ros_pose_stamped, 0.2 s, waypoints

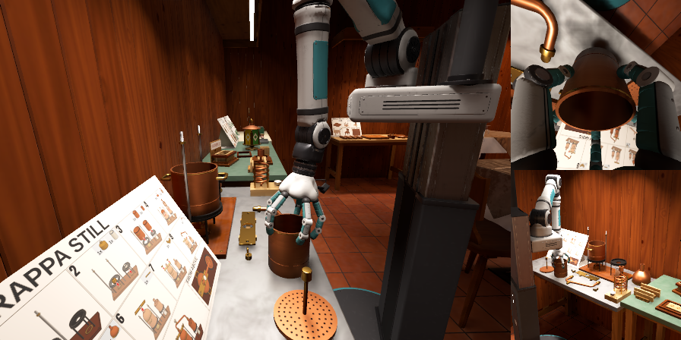R 292 298 113, 16 22 -96, 1 98 22, 110, tips 0 -64 147, 59 -19 147, 36 50 147, -38 52 147, -62 -20 147. Base. Camera 189 844 425, 33 -91 -26, -94 -34 -2
pose: {position: {x: 0.2920, y: 0.2979, z: 0.1129}, orientation: {x: 0.016, y: 0.990, z: 0.110, w: 0.081}}
gripper: {position: 0.1104}
thumb: {thumb_x: 0.0000, thumb_y: -0.0637, thumb_z: 0.1467}
index: {index_x: 0.0594, index_y: -0.0193, index_z: 0.1468}
middle: {middle_x: 0.0363, middle_y: 0.0503, middle_z: 0.1465}
ring: {ring_x: -0.0375, ring_y: 0.0518, ring_z: 0.1468}
little: {little_x: -0.0624, little_y: -0.0203, little_z: 0.1470}
base: {forward: 0.0000, left: 0.0000, turn_left: 0.000}

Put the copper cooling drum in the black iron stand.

pose: {position: {x: 0.2922, y: 0.2977, z: 0.1129}, orientation: {x: 0.016, y: 0.990, z: 0.110, w: 0.081}}
gripper: {position: 0.1111}
thumb: {thumb_x: 0.0000, thumb_y: -0.0649, thumb_z: 0.1467}
index: {index_x: 0.0606, index_y: -0.0193, index_z: 0.1468}
middle: {middle_x: 0.0357, middle_y: 0.0501, middle_z: 0.1465}
ring: {ring_x: -0.0384, ring_y: 0.0520, ring_z: 0.1468}
little: {little_x: -0.0563, little_y: -0.0187, little_z: 0.1470}
base: {forward: 0.0000, left: 0.0002, turn_left: 0.000}
